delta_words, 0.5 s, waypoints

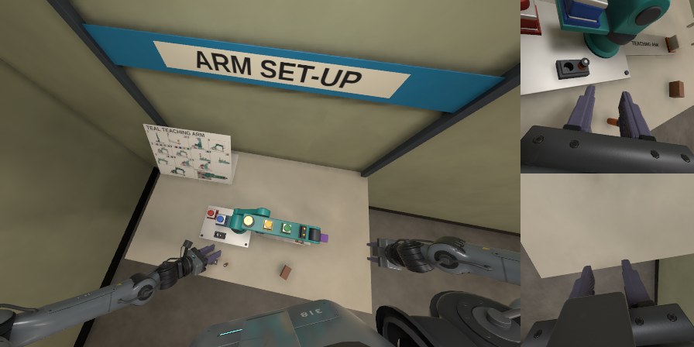R 446 762 -40, 0 100 0, 19 0 98, 42. L -201 845 -40, 62 71 34, 75 -41 -52, 36. Base. Camera 1703, 0 93 36, 100 0 0

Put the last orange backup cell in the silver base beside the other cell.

R right 0 L right 28 up 1 near 42 tipnear 33 ccw 23 tipleft 18 B500500500
